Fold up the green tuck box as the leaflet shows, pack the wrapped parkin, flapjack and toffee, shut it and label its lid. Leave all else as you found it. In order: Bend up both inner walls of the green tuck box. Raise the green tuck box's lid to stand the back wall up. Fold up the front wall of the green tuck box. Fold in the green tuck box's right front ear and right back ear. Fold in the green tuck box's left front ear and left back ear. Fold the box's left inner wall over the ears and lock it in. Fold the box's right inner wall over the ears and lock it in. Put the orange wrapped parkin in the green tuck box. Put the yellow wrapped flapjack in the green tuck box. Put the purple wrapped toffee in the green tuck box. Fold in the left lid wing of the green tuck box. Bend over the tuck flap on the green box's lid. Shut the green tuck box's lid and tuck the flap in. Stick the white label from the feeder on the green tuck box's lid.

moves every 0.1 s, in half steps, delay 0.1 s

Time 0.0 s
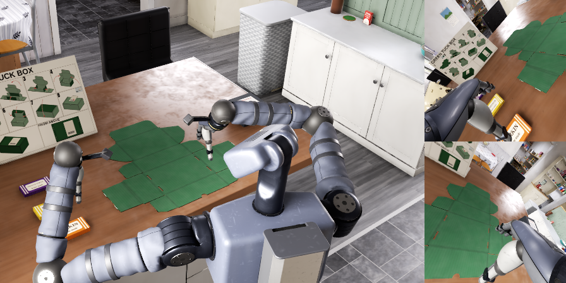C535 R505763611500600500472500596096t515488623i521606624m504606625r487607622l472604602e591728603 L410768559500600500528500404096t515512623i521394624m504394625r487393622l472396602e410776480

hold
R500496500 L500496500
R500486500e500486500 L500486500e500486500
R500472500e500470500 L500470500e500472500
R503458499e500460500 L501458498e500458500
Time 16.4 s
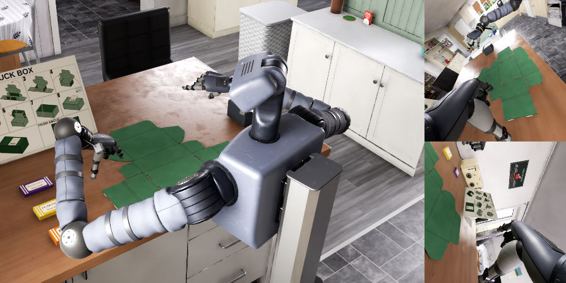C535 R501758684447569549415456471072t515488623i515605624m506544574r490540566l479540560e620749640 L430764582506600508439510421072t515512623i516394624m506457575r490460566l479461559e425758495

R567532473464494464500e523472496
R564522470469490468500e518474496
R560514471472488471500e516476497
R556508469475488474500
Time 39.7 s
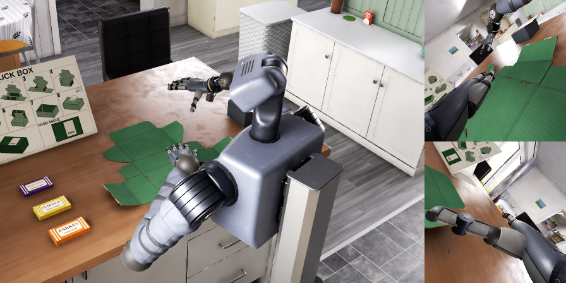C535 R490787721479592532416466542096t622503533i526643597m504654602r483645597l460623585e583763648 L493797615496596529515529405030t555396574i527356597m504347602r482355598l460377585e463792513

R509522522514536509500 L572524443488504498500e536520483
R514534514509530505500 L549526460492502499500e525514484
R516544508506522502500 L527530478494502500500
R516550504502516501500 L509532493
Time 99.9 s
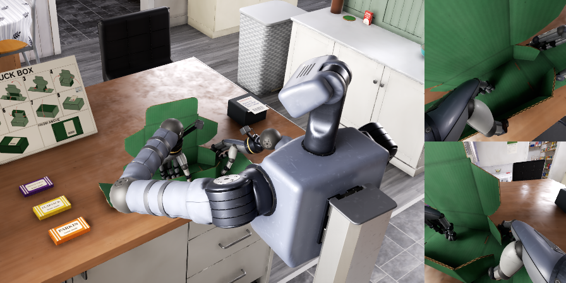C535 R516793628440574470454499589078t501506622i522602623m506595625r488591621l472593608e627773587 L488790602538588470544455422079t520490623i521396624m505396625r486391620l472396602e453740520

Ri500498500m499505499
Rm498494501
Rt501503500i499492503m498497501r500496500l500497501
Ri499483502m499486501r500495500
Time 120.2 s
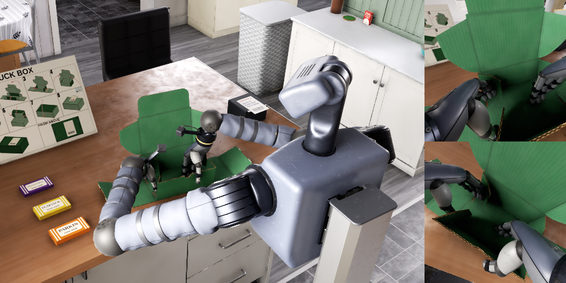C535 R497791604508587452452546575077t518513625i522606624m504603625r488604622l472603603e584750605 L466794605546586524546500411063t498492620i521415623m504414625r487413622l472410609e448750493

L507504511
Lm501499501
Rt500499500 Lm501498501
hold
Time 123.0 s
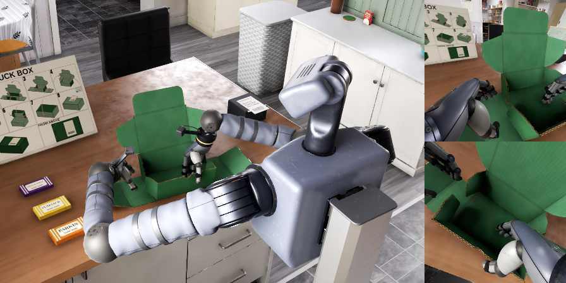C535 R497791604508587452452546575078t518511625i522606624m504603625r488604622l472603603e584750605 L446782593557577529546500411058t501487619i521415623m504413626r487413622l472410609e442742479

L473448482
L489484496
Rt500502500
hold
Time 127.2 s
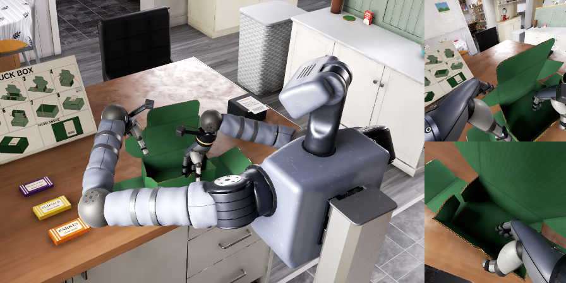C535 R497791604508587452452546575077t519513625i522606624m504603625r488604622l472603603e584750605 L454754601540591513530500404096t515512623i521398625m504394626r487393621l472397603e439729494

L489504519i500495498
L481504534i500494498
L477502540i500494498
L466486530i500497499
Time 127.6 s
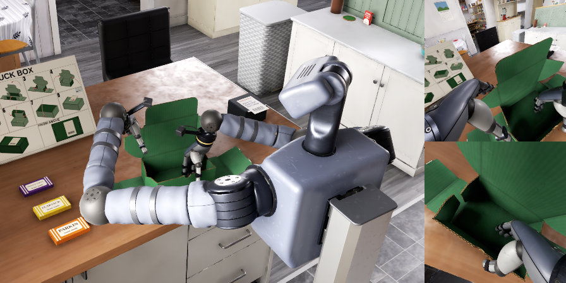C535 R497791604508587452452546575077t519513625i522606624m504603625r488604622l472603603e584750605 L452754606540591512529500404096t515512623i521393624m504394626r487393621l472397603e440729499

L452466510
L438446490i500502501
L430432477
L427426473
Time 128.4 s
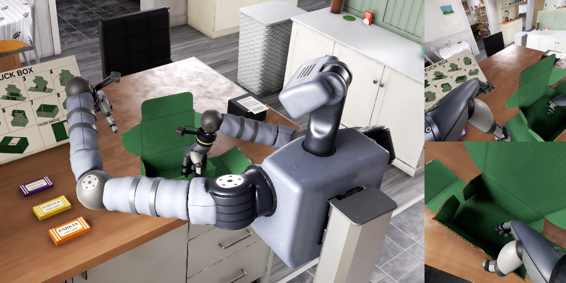C535 R497791604508587452452546575077t519513625i522606624m504603625r488604622l472603603e584750605 L431732599540591512529500404096t515512623i521394624m504394626r487393621l472397603e438719499

hold
hold
hold
L496506505
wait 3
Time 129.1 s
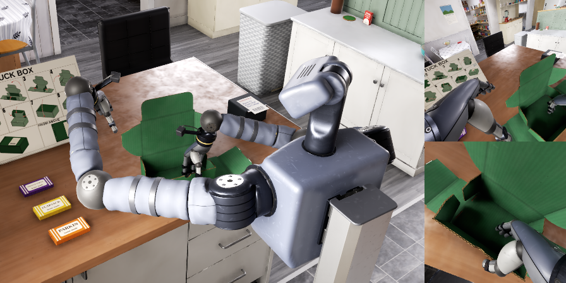C535 R497791604508587452452546575077t519513625i522606624m504603625r488604622l472603603e584750605 L431732599540591512529500404096t515512623i521394624m504394626r487393621l472397603e438719499

hold
Li501500500r500509502l499500500
Li502500500m501500500r500533497l502520506
Li502500500m502500500r502560474l505550498
Li502500500r503555449l507562471
Lr505530450l505540452
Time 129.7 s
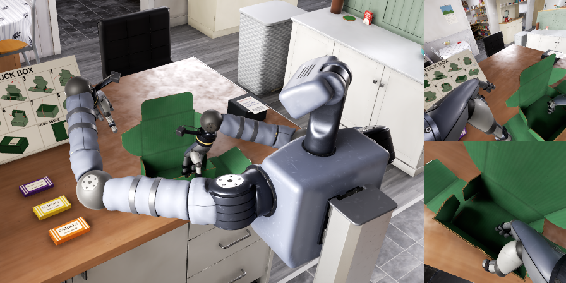C535 R497791604508587452452546575077t519513625i522606624m504603625r488604622l472603603e584750605 L431732599540591512529500404096t515512623i523395624m506394626r489453596l475448600e438719499

Lr502507471
Lr500501494l500499482
Lr500500497l501499495
L494518500502510505500t500492502i500512501m501508500
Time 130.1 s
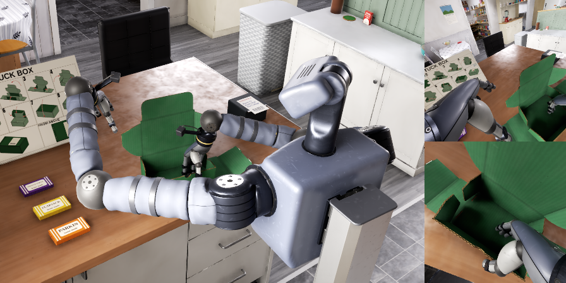C535 R497791604508587452452546575077t519513625i522606624m504603625r488604622l472603603e584750605 L431732599540591512529500404096t515512623i524395624m506394626r491460569l478461561e438719499

L490544488509528516500t500488501i500515501m501512499
L487562478513538522500t500489501i500513500m500511500
L486566474515542523500t500489500i500511500m500512500e498524465
L486566474514544524500t500489500i500512500m500512500e501524468
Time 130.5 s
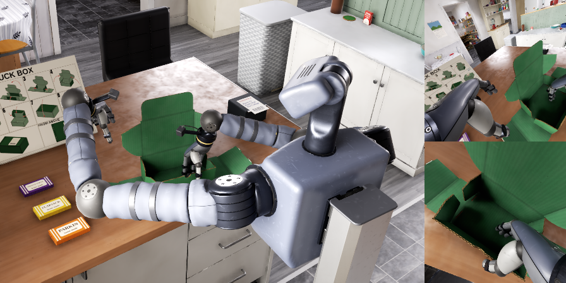C535 R497791604508587452452546575077t519513625i522606624m504603625r488604622l472603603e584750605 L429743594530595512504511401075t515499625i524411625m506407625r490460566l479461560e437724494

L488566474514544524500t500488500i500512500m500512500
L487568476514542524500t500489500i500512500m500512500
L486566476514542524500t500490500i500505500m500512500
L487562476512540519500t500490500i500504500m500505500
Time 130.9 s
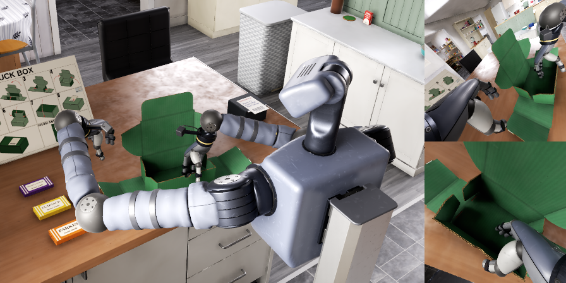C535 R497791604508587452452546575077t519513625i522606624m504603625r488604622l472603603e584750605 L427757588516598515470520407046t515485625i524426625m506423625r490460566l479461560e438730489

L490558481510534514500t500497500i500502500m500504500
L491552488509528510500t500497500m500502500
L493546491508522503500i500502500
L493540495505518498500t500490498i500505499m500505499r500500498l500500498
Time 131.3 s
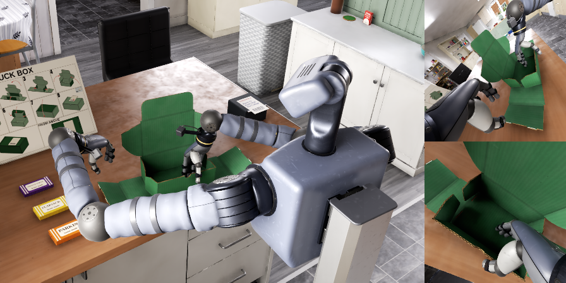C535 R497791604508587452452546575077t519513625i522606624m504603625r488604622l472603603e584750605 L425767584512597520449523417038t515480625i524428625m506427625r490460566l479461560e440735488

L492538497503518497500t500498500i500499500m500501500r499500500l500501500
L492538497503518497500i500499500m500499500
L494538498504516495500r500500501l500500501
L494538498504516495500
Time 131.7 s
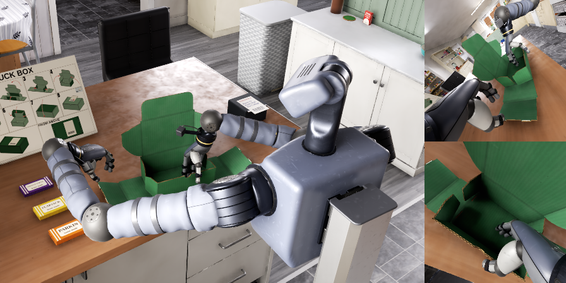C535 R497791604508587452452546575077t519513625i522606624m504603625r488604622l472603603e584750605 L425775583517596521440527425035t515478625i524428625m506428625r490460566l479461560e442738492

L494538498501516496500
L493538495501516496500
L493540495503516497500
L492538497503516497500
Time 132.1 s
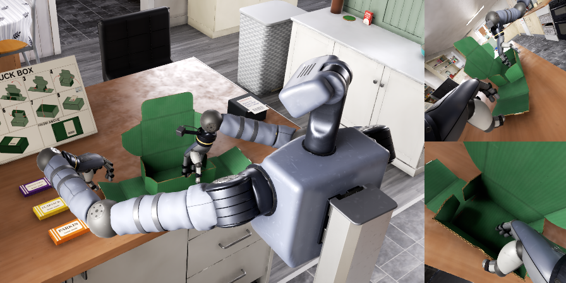C535 R497791604508587452452546575077t519513625i522606624m504603625r488604622l472603603e584750605 L424782581522595522432531433035t515478625i524428625m506427625r490460566l479461560e444740498

L492538499504516495500
L496530501503514497500
L497516501
L497506503
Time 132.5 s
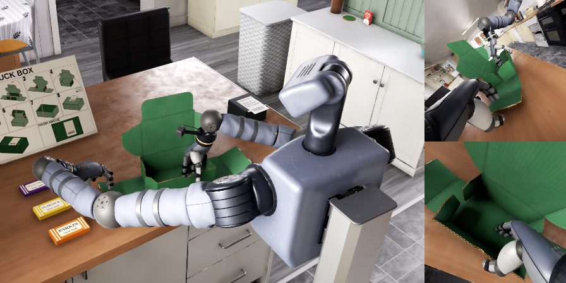C535 R497791604508587452452546575077t519513625i522606624m504603625r488604622l472603603e584750605 L424788580526594522427534441035t515478625i524428625m506427625r490460566l479461560e445739505

hold
hold
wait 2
L497502503
hold
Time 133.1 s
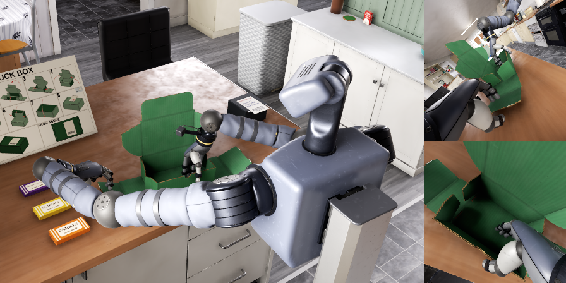C535 R497791604508587452452546575077t519513625i522606624m504603625r488604622l472603603e584750605 L424787580526594522427534441035t515478625i524428625m506427625r490460566l479461560e445739505

hold
hold
L501518504501502498500
L505530504501504496500
L507536505501504496500
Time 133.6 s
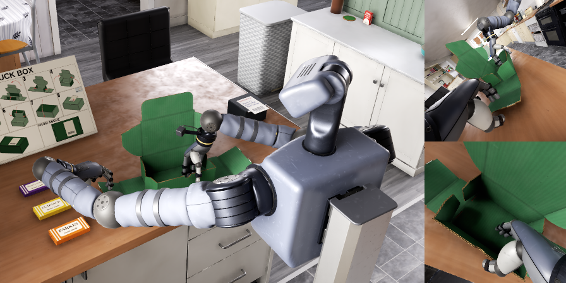C535 R497791604508587452452546575077t519513625i522606624m504603625r488604622l472603603e584750605 L424789580527594522427535442035t515478625i524428625m506427625r490460566l479461560e446740506

L508532507501502496500
L511524510501502496500
L517514512
L519504513500504500500
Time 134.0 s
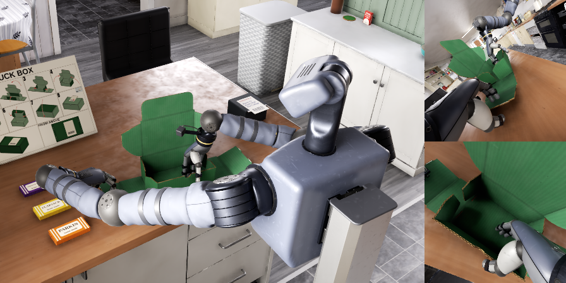C535 R497791604508587452452546575077t519513625i522606624m504603625r488604622l472603603e584750605 L427794581530593523426537444035t515478625i524428625m506427625r490460566l479461560e448742508

L519496513500506500500
L518486515498508499500
L517480512497510501500e493490495
L518474515497508503500
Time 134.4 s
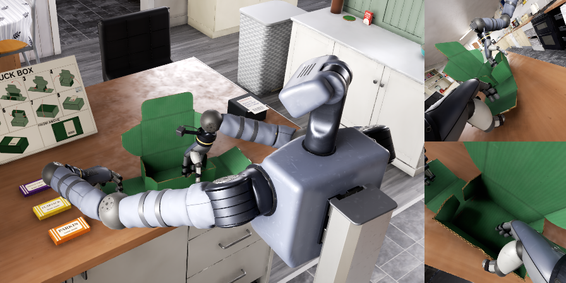C535 R497791604508587452452546575077t519513625i522606624m504603625r488604622l472603603e584750605 L432792583530593521424537447036t515478625i524428625m506427625r490460566l479461560e448742508

L519474513496502505500
L511484510
L504498506500500500500
L498504506
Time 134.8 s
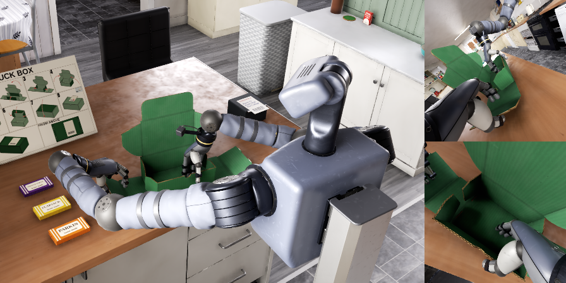C535 R497791604508587452452546575077t519513625i522606624m504603625r488604622l472603603e584750605 L435787584528594519421534448036t515479625i524428625m506427625r490460566l479461560e446742504

hold
Lt500500499
Lt500498499i500504500m500504500
L500502506497502501500t500499500m500505500
L503498510496502505500t500501500i500504500m500505500
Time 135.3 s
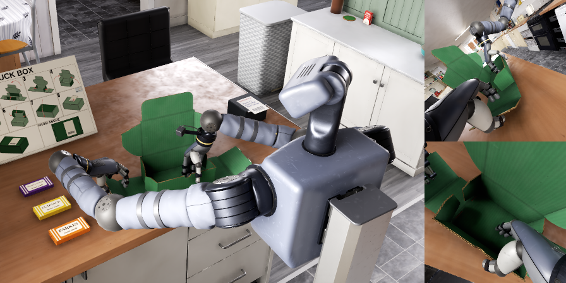C535 R497791604508587452452546575077t519513625i522606624m504603625r488604622l472603603e584750605 L435787584528594519421534448034t515479624i524430625m506429625r490460566l479461560e446741505

L507496511495502507500i500505500m500505500
L505498510495502507500m500505500
L505498510496502505500i500505500m500505500
L505498510496502505500i500505500m500505500
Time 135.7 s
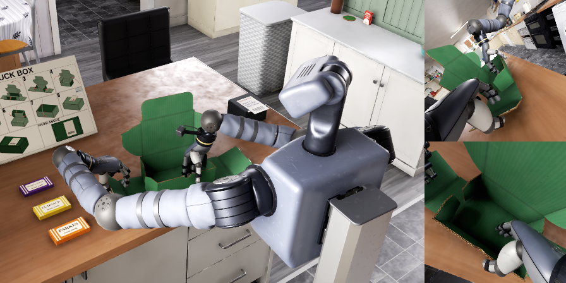C535 R497791604508587452452546575077t519513625i522606624m504603625r488604622l472603603e584750605 L437786585524596516419529449030t515481624i524436625m506436625r490460566l479461560e446741505

L505498510496502505500i500505500m500505500
L505498510496502505500i500505500m500505500
L504500508i500505500m500505500
L500502506i500505500m500505500
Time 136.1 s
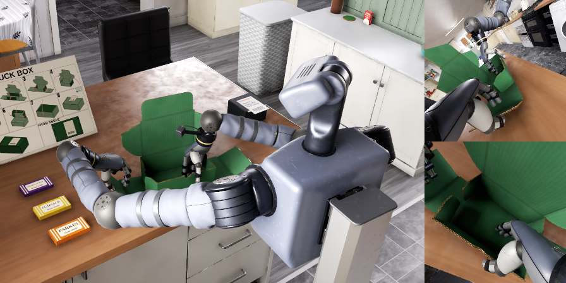C535 R497791604508587452452546575077t519513625i522606624m504603625r488604622l472603603e584750605 L438785587520597513417524449024t515481624i524442625m506442625r490460566l479461560e446740505

Li500505500m500505500
Li500505500m500505500
Lt500495500i500501499m500501499
Lt500489499i499502498m500502498r500500498l500500498
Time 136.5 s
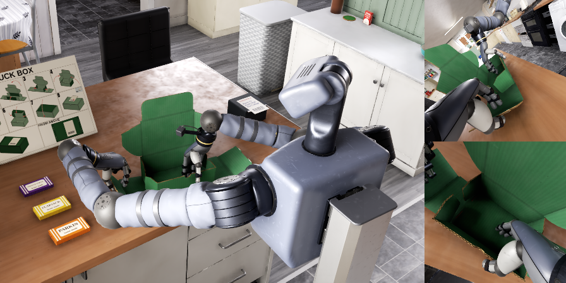C535 R497791604508587452452546575077t519513625i522606624m504603625r488604622l472603603e584750605 L439785587520597513417524449018t515481624i524447626m506448625r490460566l479461560e446740505

Lt501484497i498504497m499504497r500500497
Lt501483496i498505498m499505497r500500497l501500497
Lr500500497l501499497
Lt501490498i500505500m500505499r500500497
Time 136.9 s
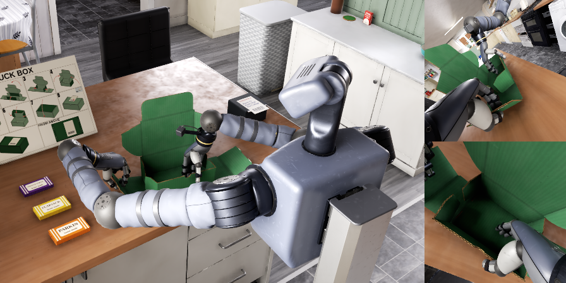C535 R497791604508587452452546575077t519513625i522606624m504603625r488604622l472603603e584750605 L438785587520597513417524449001t516467622i522452623m506451622r490460563l479461557e446740505

Li500505499r500500497l500500498
Lt501490498i499506499m500507499r500500497l500500498
Lt501487496i499506498m499508497l500500498
L505492508496500505500t501482494i498508497m499509496r500499497l500499498
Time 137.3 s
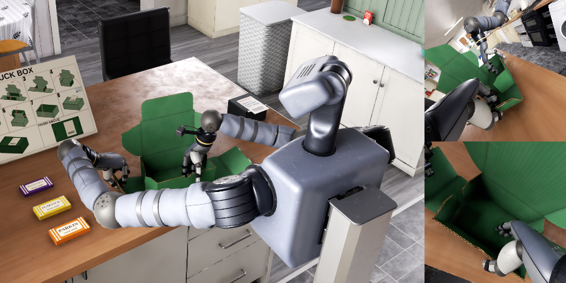C535 R497791604508587452452546575077t519513625i522606624m504603625r488604622l472603603e584750605 L439785587520597513417524449000t516468623i522454624m506453624r490460560l479460554e446740505

L516478514491500512500t502481493l500499498
L524468517490500516500t502479493i497508497m500509495l500499498
L527466520490500516500r499499499
L527468520490500516500m500510495l500499499
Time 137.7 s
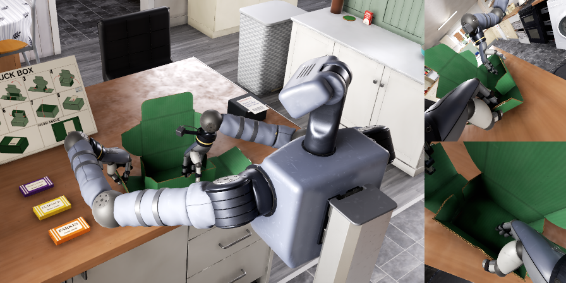C535 R497791604508587452452546575077t519513625i522606624m504603625r488604622l472603603e584750605 L442780588512599508415514448000t515468623i522455624m505454624r490459557l478459552e444737505

L527470520491500514500
L530472522491500512500i498509496r500499499
L532476522491500512500
Rt500502500 L534480523491500512500
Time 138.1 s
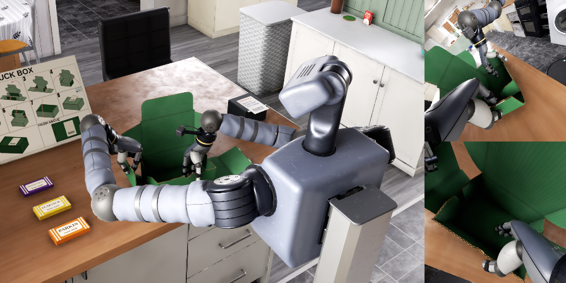C535 R497791604508587452452546575078t519512625i522606624m504603625r488604622l472603603e584750605 L449773592501600501415502448000t516467623i524455624m507454625r490458556l478458551e444734508

Rt499502500 L536486524492500510500
L536490524494500511500
Rt499500500 L534492523495500509500e505486521
L524496517495500507500t503480493m497510494r500499499
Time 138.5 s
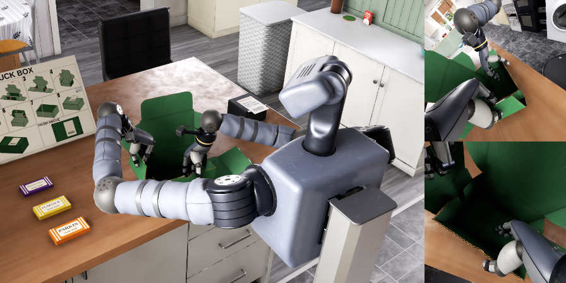C535 R497791604508587452452546575077t518513625i522606624m504603625r488604622l472603603e584750605 L456769596493600496415492448000t516468623i525456624m507454625r490458556l478458551e445731513

L511500510
L502502507
hold
hold
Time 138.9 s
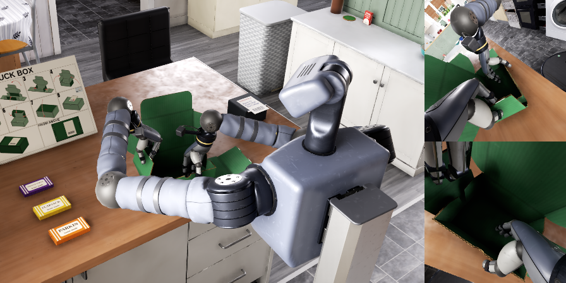C535 R497791604508587452452546575077t518512625i522606624m504603625r488604622l472603603e584750605 L459768597490599495415489448000t516468623i525456624m507455625r490457556l478458551e446731514

Rt500501500 L507502509
Rt500502500 L516502514
L518502515
L515502512
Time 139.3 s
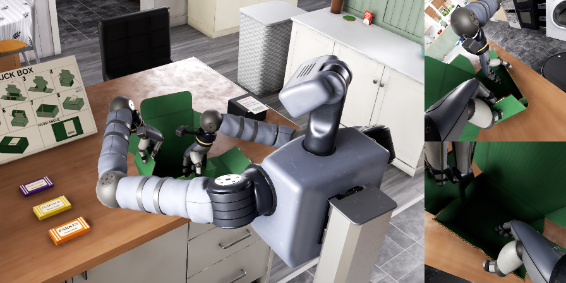C535 R497791604508587452452546575077t518513625i522606624m504603625r488604622l472603603e584750605 L461768599490599495415489448000t516468623i525456624m507455625r490457556l478458551e446731515

L507502509
Rt500499500 Lt504480493i495508496m497510493
hold
hold
